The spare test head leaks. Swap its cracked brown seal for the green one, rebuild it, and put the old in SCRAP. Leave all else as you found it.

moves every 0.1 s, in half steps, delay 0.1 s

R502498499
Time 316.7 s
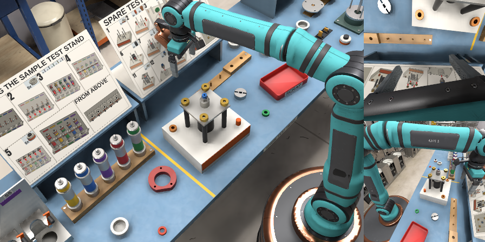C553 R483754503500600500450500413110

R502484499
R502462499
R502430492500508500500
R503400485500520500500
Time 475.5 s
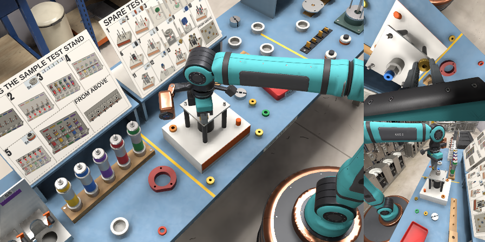C553 R499753443500600500519500402024

R502498501500352500500
R503498499500352500500
R503498500500352500500
R503498500500350500500
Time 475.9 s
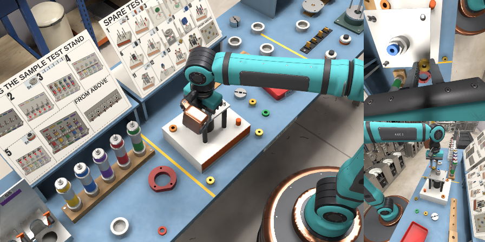C553 R499753443500600500585500448024

R503498501500350500500
R502498501500352500500
R502498502500352500500
R502498500500352500500
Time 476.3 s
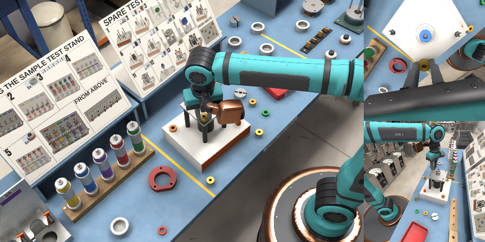C553 R499753443500600500596500529024

R502498501500358500500
R502498501500390500500
R501498501500428500500
R501498502500462500500
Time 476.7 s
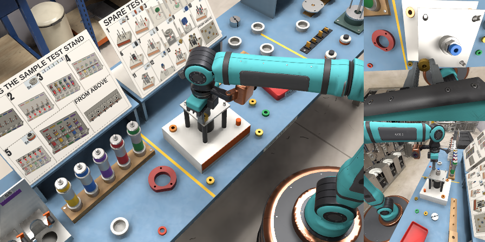C553 R499753443500600500552500585024

hold
hold
hold
hold
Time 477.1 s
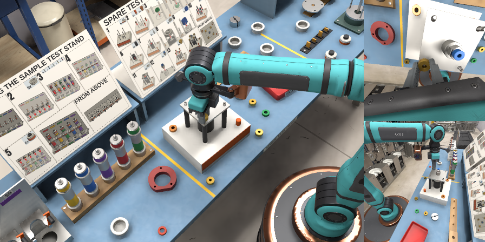C553 R499753443500600500542500591024

R502498499500502500514
R502498499500502500509
hold
R502498499
R502498499500508500500
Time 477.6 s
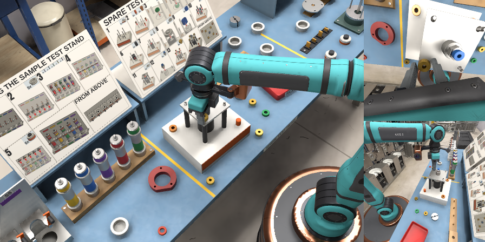C553 R499753443500600500542500591033

R502498499500546500500
R503498501500592500500
R503498501500626500500
R503498500500642500500
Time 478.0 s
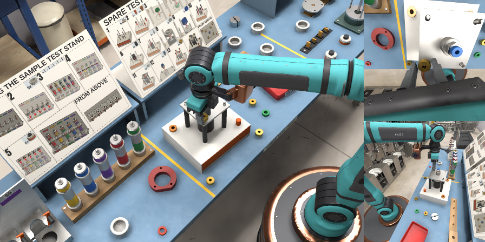C553 R499753443500600500559500580033

R501498499500648500500
R501498498500650500500
R503498499499650502500
R502498500500648502500
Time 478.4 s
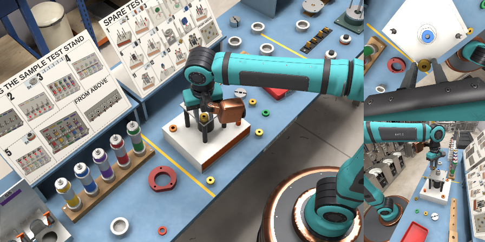C553 R499753443500600500599499512033

R502496500500648502500
R502496499500648500500
R502498499498648501500
R503498500499648501500
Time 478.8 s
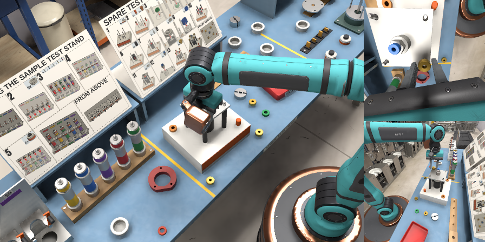C553 R499753443501600500576500435033

R503498500500648503500
R503498499502648501500
R502498498502648500500
R502498500500648500500
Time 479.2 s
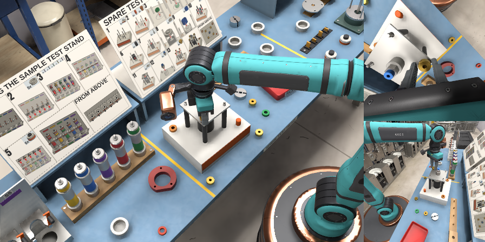C553 R499753443500600500503500400033

R502498500500650500500
R502498499500650500500
R502498499502648499500
R501498498503648500500
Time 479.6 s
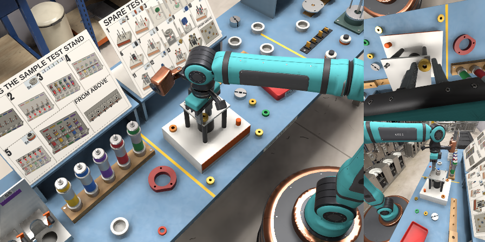C553 R499753443500600499428499431033

R503498499503648499500
R502498501502648501500
R502498500500648500500
R502498500500648500500
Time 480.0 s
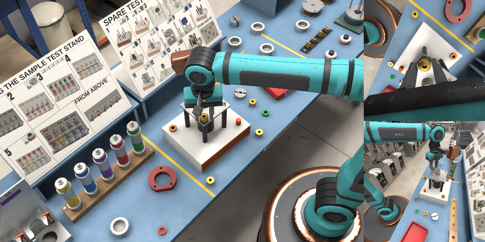C553 R499753443500600500400500507033

R502498499499648498500
R502498499499642498500
R501498499499612499500
R501498498501574498500
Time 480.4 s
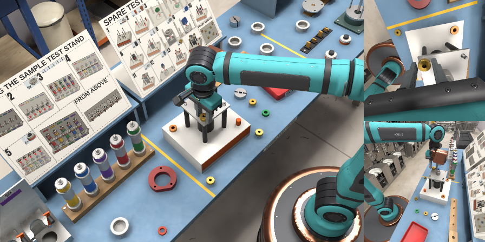C553 R499753443499600500438500578033

R503498499501536498500
hold
R502498501
R502498501500500500467
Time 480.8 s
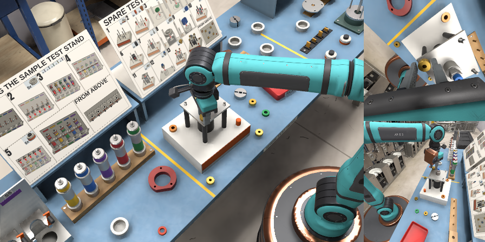C553 R499753443500600500466500594033

hold
hold
hold
R502498501500492500500
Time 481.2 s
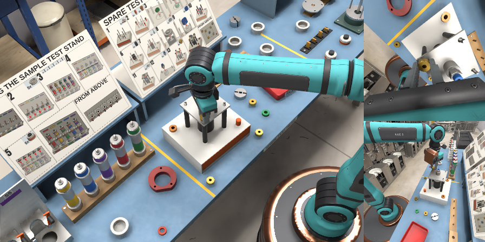C553 R499753443500600500466500594024

R502498501500454500500
R502498501500410500500
R503496499500374500500
R501496498499358502500
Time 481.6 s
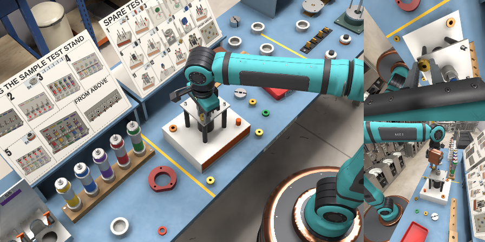C553 R499753443500600500440500580024

R501498499499354501500
R502498499500352500500
R502498499500352500500
R502498500500350500500
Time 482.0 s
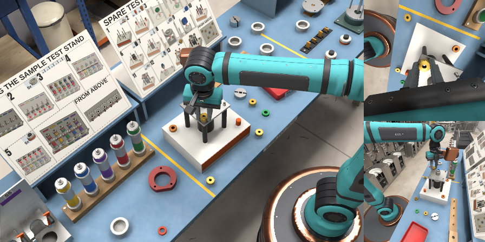C553 R499753443500600500401500512024

R502498500500350500500
R502498498500352500500
R503498499500352500500
R503496500500352500500
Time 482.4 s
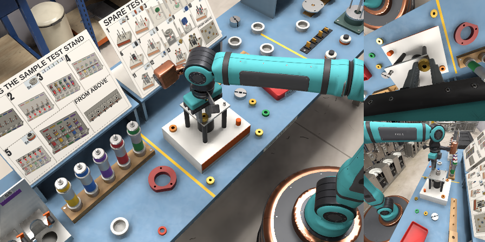C553 R499753443500600500425500434024

R503496500500352500500
R503496501500352500500
R502496499500352500500
R502496500500350500500
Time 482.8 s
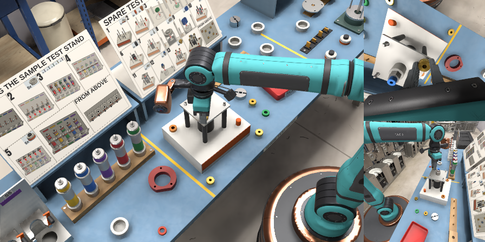C553 R499753443500600500498500400024

R502498500500350500500
R502498501500350500500
R503498499500352500500
R503498500500352500500
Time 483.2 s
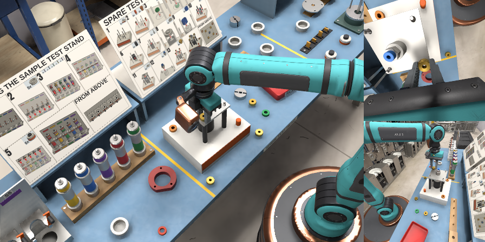C553 R499753443500600500573500432024

R503498500500352500500
R503498501500352500500
R502498502500352500500
R502496500500352500500
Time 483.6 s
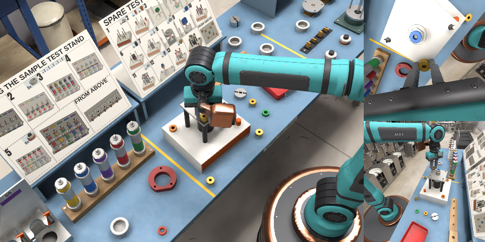C553 R499753443500600500600500508024

R502496500502350500500
R502496501502356501500
R502498501502388501500
R501498501500428500500
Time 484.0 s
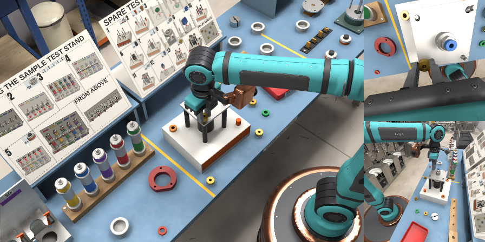C553 R499753443500600500562500578024

R503498501500464500500
hold
hold
hold
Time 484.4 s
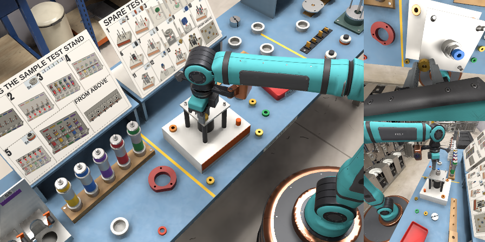C553 R499753443500600500542500591024

hold
R502498499501500502514
R502498499501500502509
hold
hold
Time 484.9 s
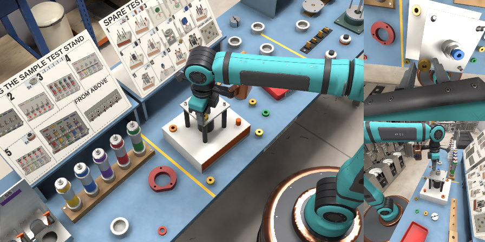C553 R499753443500600500542500591033

R502498499500508500500
R503498501500546500500
R503498501500592500500
R503498501500628500500
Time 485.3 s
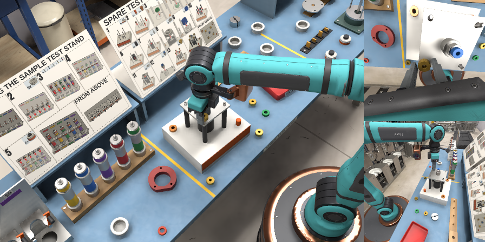C553 R499753443500600500553500585033

R502498499500642500500
R501498498498646499500
R500498500498648499500
R502498501497650501500
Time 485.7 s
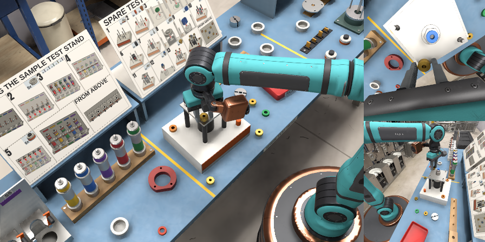C553 R499753443500600500597500523033

R502496500500650502500
R504496500500648502500
R502496499500648500500
R502498499500648500500
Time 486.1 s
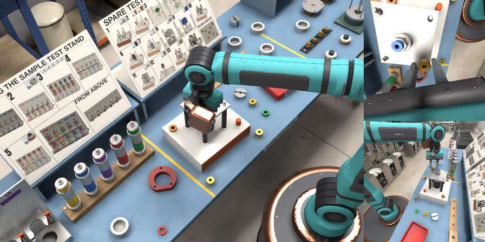C553 R499753443500600500582500443033

R501498499500648500500
R501498498502648501500
R503498499501648503500
R502498498502648502500
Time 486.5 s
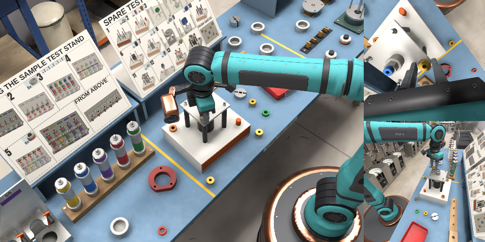C553 R499753443501600500513500401033

R502498500500650502500
R502498500500650500500
R502498499500648500500
R502498499502648499500
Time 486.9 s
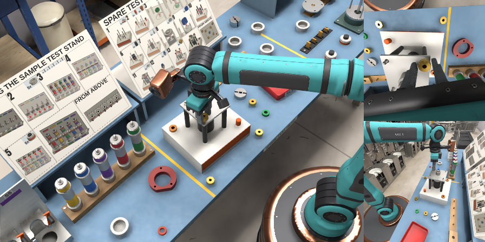C553 R499753443500600499435499424033

R503498500501648498500
R503498499503648499500
R502498501502648501500
R502498500502648500500
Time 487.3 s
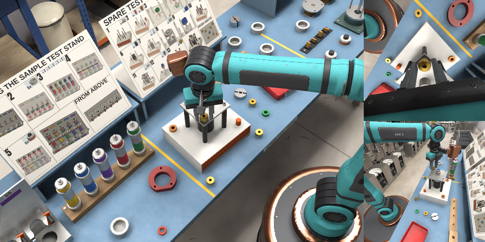C553 R499753443500600499400500497033

R502498500500648500500
R502498499499650498500
R502498499499642498500
R501498499499610499500
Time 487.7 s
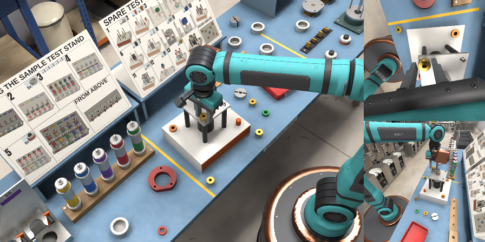C553 R499753443499600500430500572033

R501498498500572500500
R501498498500536500500
hold
hold
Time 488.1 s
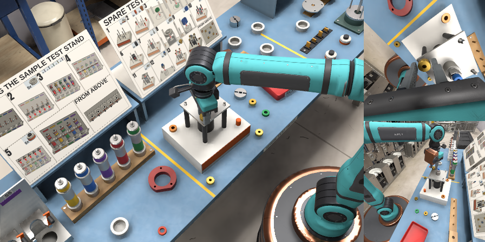C553 R499753443499600500465500594033

R502498501500500500467
R502498501500500500500
hold
hold
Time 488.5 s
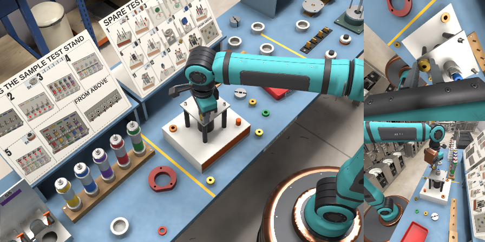C553 R499753443500600500466500594024

R502498501500492500500
R502498501500454500500
R502498501500410500500
R503498499500374500500
R503498499500358500500
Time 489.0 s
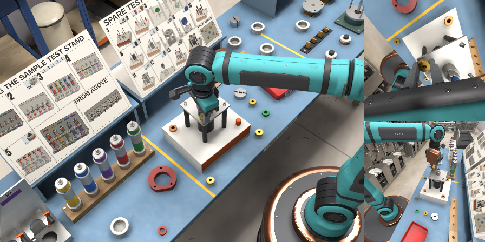C553 R499753443500600500448500585024

R503498500500352500500
R503498500500352500500
R503498501500352500500
R502498500500352500500
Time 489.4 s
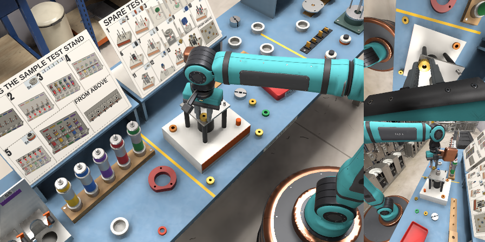C553 R499753443500600500402500521024

R502498500500352500500
R502498500500352500500
R502498501500350500500
R502498501500350500500
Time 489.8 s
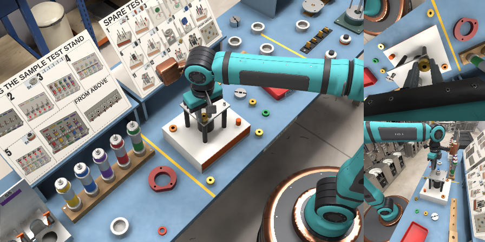C553 R499753443500600500418500442024

R503498500500350500500
R503498501500352500500
R502498499501352502500
R502498500500352500500
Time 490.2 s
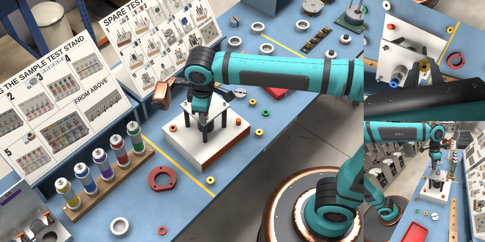C553 R499753443500600500488500401024

R502498500500352500500
R502498501500352500500
R502498501500352500500
R503498500500350500500
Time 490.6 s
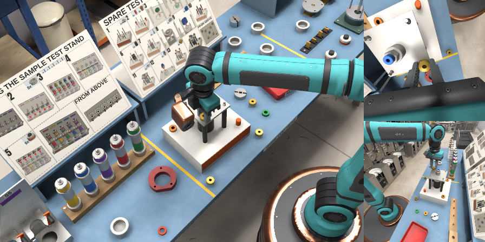C553 R499753443500600500565500424024

R502498499500350500500
R502498499500352500500
R502498500500352500500
R502498500500352500500
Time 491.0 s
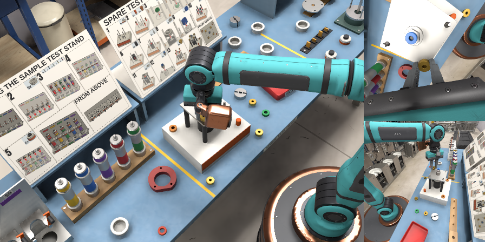C553 R499753443500600500600500498024

R502498500500350500500
R503498499500358500500
R503498499500390500500
R503498500500428500500
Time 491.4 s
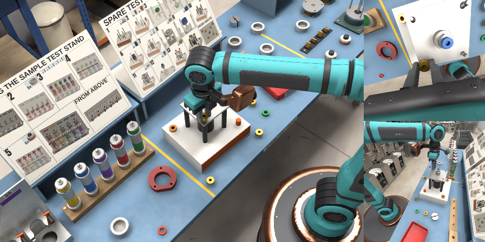C553 R499753443500600500569500572024

R503498501500464500500
R503498501500484500500
hold
hold
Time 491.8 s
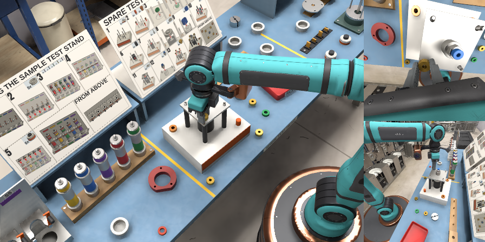C553 R499753443500600500543500590024

hold
R502498499500500500514
R502498499500500500509
hold
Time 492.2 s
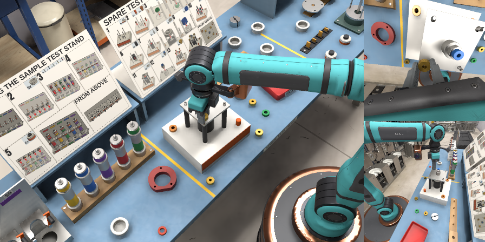C553 R499753443500600500542500591036

hold
R502498499500508500500
R502498499500546500500
R503498501500592500500
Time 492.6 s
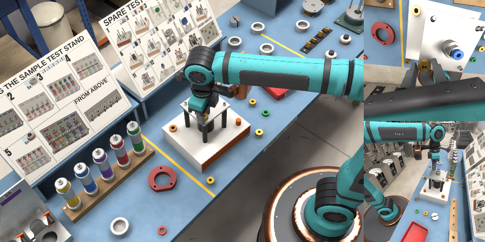C553 R499753443500600500544500590033

R503498501500628500500
R503496500500642500500
R503496500500648500500
R503498499500648500500
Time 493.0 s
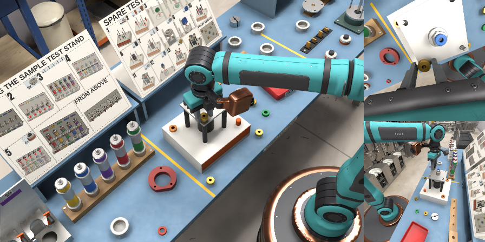C553 R499753443500600500591500543033

R503498499499648502500
R502498498500648502500
R502498500498648502500
R502498499498650501500
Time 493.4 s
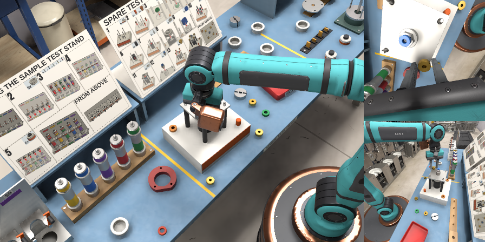C553 R499753443500600500592500462033

R502498499498650501500
R502498499500648500500
R503498500502648501500
R503498499502648501500
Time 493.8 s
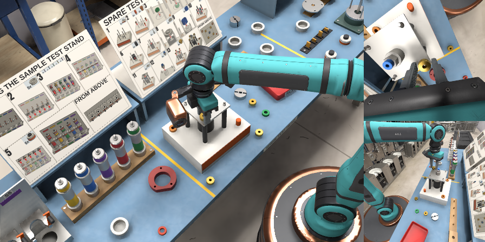C553 R499753443501600499533499406033

R502498500502648500500
R502498500500648500500
R502498500500648502500
R502498499501648502500
